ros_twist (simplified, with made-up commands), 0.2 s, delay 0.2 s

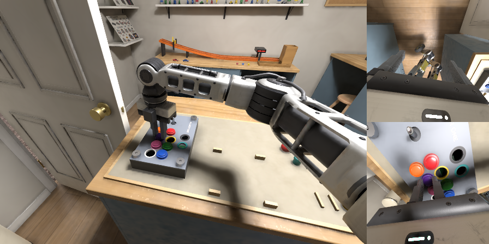R 524 -87 77, 0 0 -100, -73 -68 0, 23. L 250 359 195, 0 0 -100, 71 -70 0, 110. Base. Camera 122 -29 417, 76 -27 -59, -34 -94 0

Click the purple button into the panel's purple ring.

right_twist: {linear: {x: 0.000, y: 0.001, z: -0.029}, angular: {x: 0.00, y: 0.00, z: 0.00}}
right_gripper: {position: 0.017}
left_twist: {linear: {x: 0.000, y: 0.000, z: 0.000}, angular: {x: 0.00, y: 0.00, z: 0.00}}
left_gripper: {position: 0.110}
cmd_vel: {linear: {x: 0.000, y: 0.000}, angular: {z: 0.00}}
